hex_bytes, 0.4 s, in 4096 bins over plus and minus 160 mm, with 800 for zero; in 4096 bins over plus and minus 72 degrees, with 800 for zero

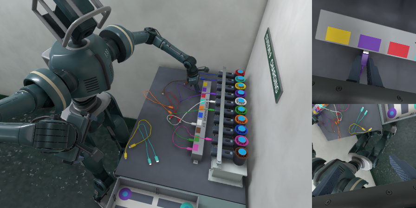R -211 542 420, 4 81 59, -30 57 -76, 110. L 260 968 1132, 32 94 -8, -24 0 -97, 14. Base. Camera 1012, -1 69 72, 100 1 0

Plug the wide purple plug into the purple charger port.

8008008008008008000008967F78397FF817800FFF7FC7FF802
